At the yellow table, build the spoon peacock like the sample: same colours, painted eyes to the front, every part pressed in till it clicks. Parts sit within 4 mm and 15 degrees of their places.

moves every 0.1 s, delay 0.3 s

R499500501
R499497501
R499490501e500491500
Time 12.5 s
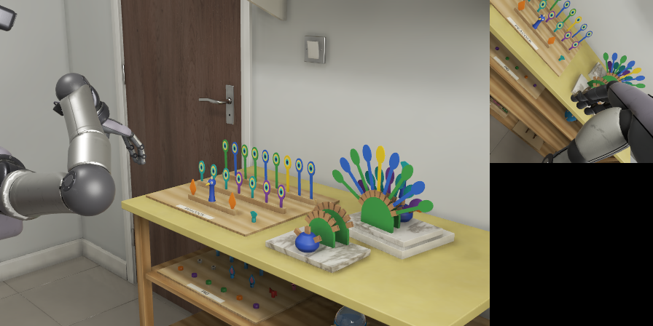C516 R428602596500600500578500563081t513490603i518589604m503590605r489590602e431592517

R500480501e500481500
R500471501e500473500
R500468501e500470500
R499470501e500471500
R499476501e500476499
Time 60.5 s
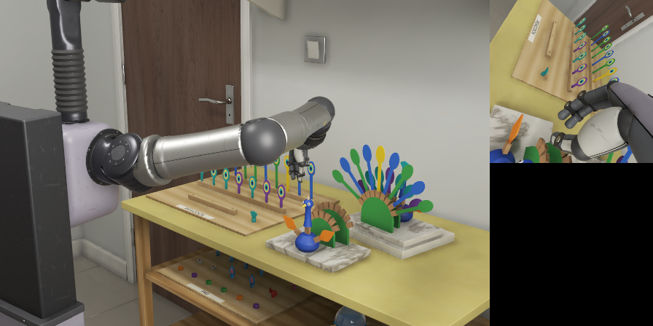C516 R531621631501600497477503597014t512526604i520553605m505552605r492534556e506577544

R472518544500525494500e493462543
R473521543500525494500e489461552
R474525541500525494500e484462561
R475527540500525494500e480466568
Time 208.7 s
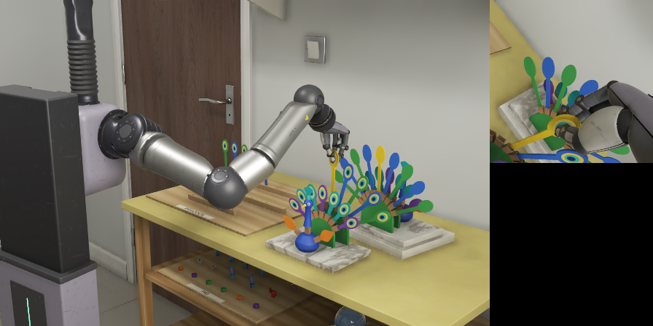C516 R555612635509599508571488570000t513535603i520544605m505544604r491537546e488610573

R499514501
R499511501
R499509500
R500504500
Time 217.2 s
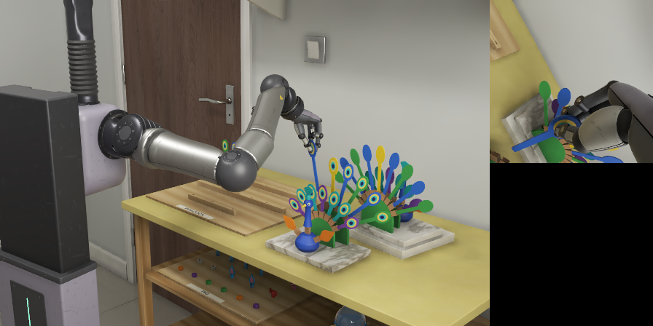C516 R543609651523597489570491571000t513535604i520544606m505543605r491536547e494601578

hold
hold
hold
hold
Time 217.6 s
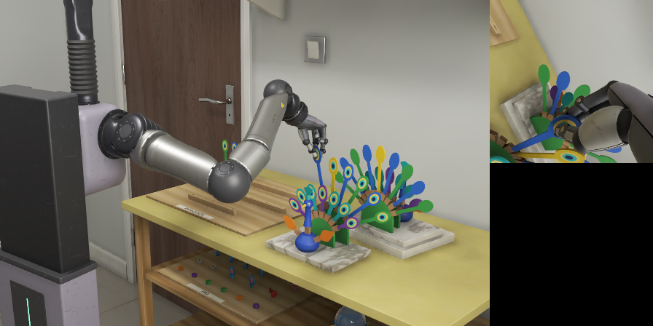C516 R545611645524596488570491571000t513535604i520544606m505543605r491536547e490607575

hold
hold
R500499502
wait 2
R499500501
hold
Rt504535478m498482488
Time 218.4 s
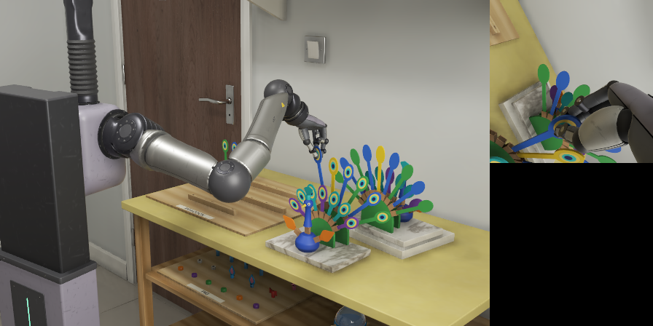C516 R545611645524596487570491571000t513535604i520544606m505543605r491536547e490606575

hold
R499501501500497500500
R500502500501494499500
R500503500501491499500
R500504500501491499500
R500505500501493500500
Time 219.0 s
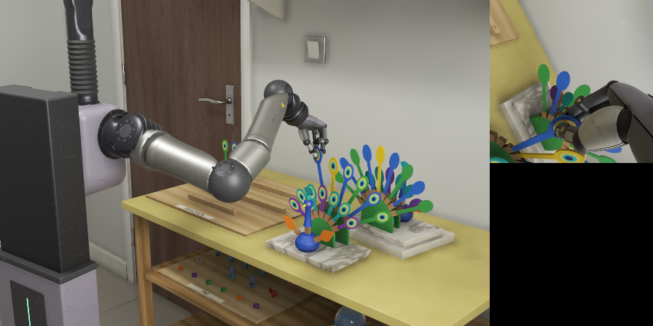C516 R545611645525596488570491571000t513535604i520544605m506543605r491536547e490606575

R500506500500496500500
R500507499
R501509499
R501511498
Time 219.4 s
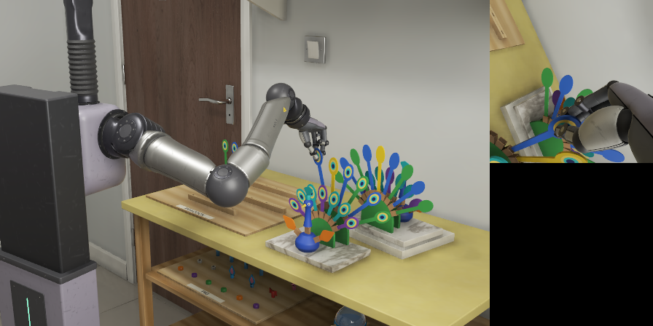C516 R545613645526596491563490577000t513535604i520544605m506543605r491536547e489609574

R502512498
R502513498
R502512498
R501509499
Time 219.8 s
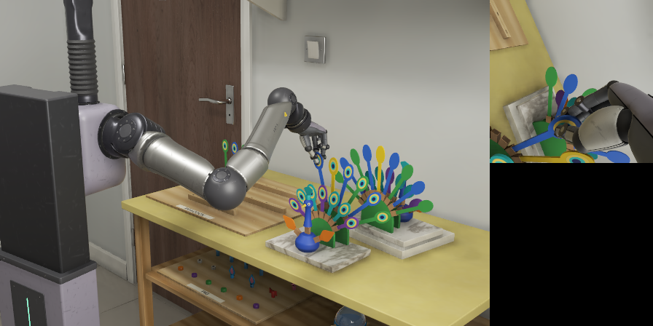C516 R546615645526596491562490578000t513535604i520544605m506543605r491536547e488610573

hold
R500502500
R499496501
hold
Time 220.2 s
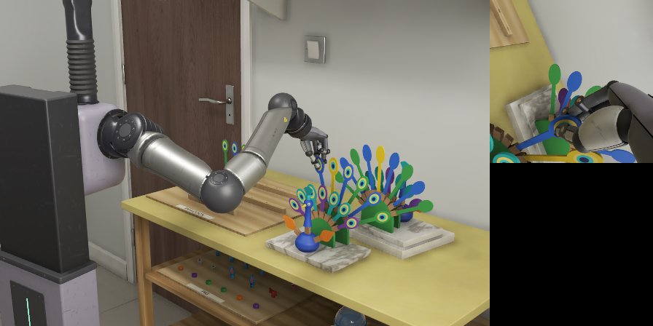C516 R546618644527596492562489578000t513535604i520544605m506543605r491536547e487612572

R499496502
R498496501
hold
hold
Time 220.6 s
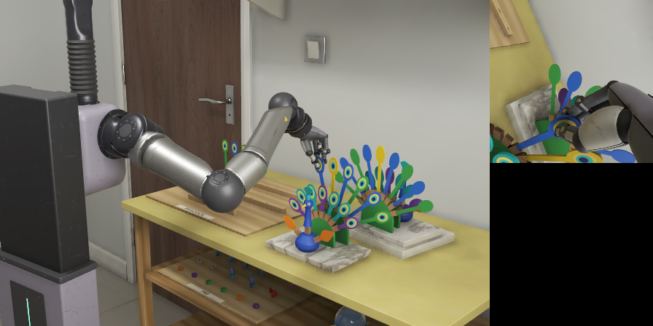C516 R546618644526596491562490578000t513535604i520544605m506543605r491536547e487611573

R498498501t503528485i496485493m498486492
R498499501t501510496i499495498m499495497
Rt500499500i500501500m500501500
R498496501t500498500i499502500m500502500
R497490502t500497500i499503500m500503500
R496483504t500497499i499504499m500504499
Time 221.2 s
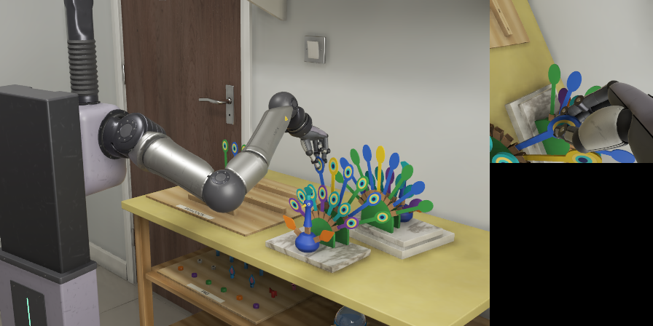C516 R546617644526596491562490578000t513534604i521544606m505544605r491536547e487611573

R495478506t500494500i500507499m500507499r500499504
R494476508i500505500m500506500r500498505
R491480514r500498507
R488484523501500501500
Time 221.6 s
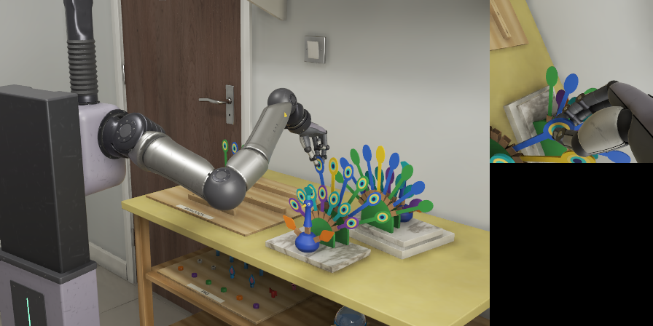C516 R546614645526596491562490578005t513530604i519548605m506548605r491536547e488610573

R483487535501501502500r500500503
R479488546501501503500r500500502
R476489556501502503500
R474490562502502503500
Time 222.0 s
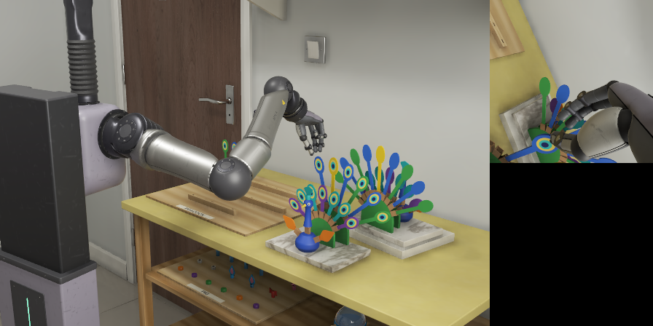C516 R543608649526596492562490578014t513526604i520553606m506553605r491533554e491605575

R473492565502502504500
R472494566502502504500
R472497567502502504500
R473499567503502504500
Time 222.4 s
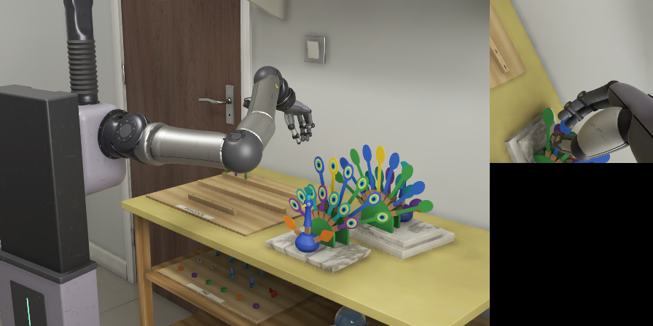C516 R536605666523597492564491577015t513526604i520553606m506553605r491533555e497592582

R473502567503502504500
R473504567503502505500
R474507567503502504500
R474510567503502504500
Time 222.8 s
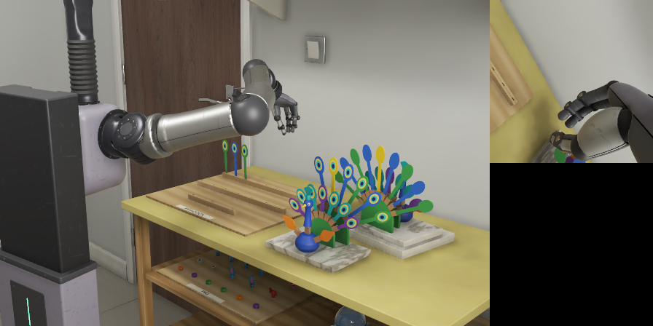C516 R528604687518598494566493575015t513526604i520553606m506553605r491534555e501575596

R474513566503502504500e494486563
R474515565503502504500e492493564
R475518565502502504500e490500564
R475520564502502504500
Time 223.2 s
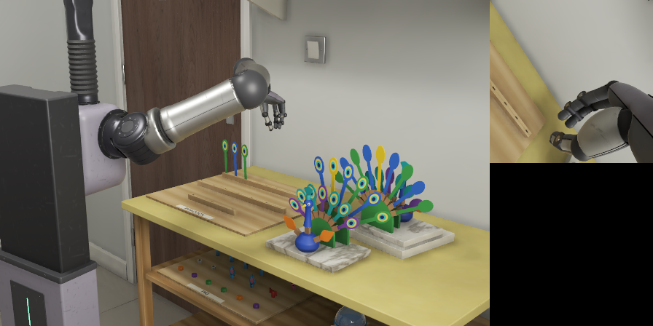C516 R520606708513599496568494573015t513526604i520553606m506553605r491534555e501564615

R476523564502502504500
R476524563503502504500
R476526562503502504500
R477527561503502503500
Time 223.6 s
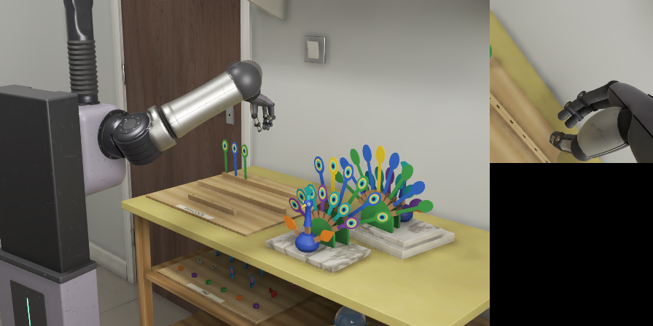C516 R512612729508600497570496571015t513526604i520553606m506553605r491534555e498563635

R478528557502502503500e473528555
R480527551502502503500
R484525540
R487520530
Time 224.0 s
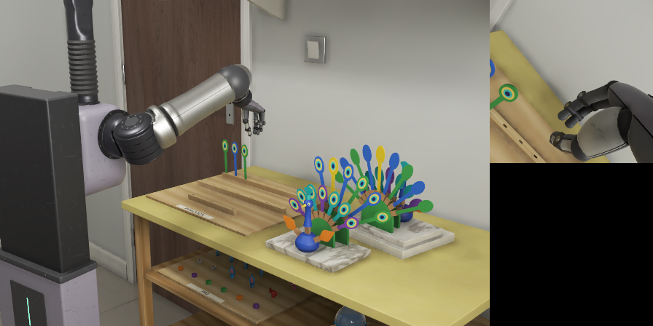C516 R505621749504600500572497569015t513526604i520553606m506553605r491534555e491567655

R492513518
R495506508501500500500
hold
R499500500
